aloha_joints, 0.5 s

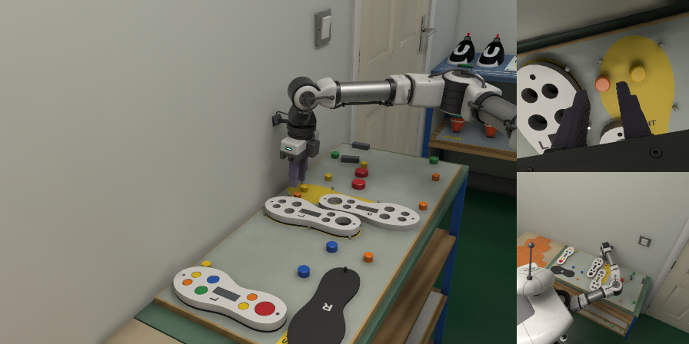R joints 24 94 -87 90 -90 89 -138, 777 212 74, 8 4 -100, 42 -91 0, 29. Torso joints 570. Base. Camera -97 833 623, 78 -45 -44, -53 -85 -5
[0.416, 1.634, -1.515, 1.573, -1.568, 1.555, -2.414, 0.26, 0.570, 0.000, 0.000, 0.000]

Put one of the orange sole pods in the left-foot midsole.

[0.416, 1.614, -1.539, 1.582, -1.590, 1.531, -2.407, 0.26, 0.570, 0.000, 0.000, 0.000]
